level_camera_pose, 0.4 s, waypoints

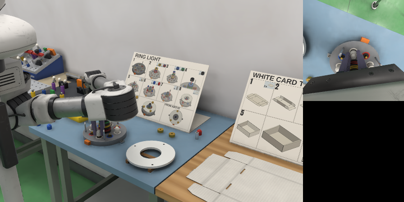R -223 621 1177, 0 100 1, -99 0 12, 20. Base. Camera 668, -1 38 92, 100 2 0
R444655544500600501401500512020 B500500500

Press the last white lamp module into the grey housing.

R444658544500600500401500511000
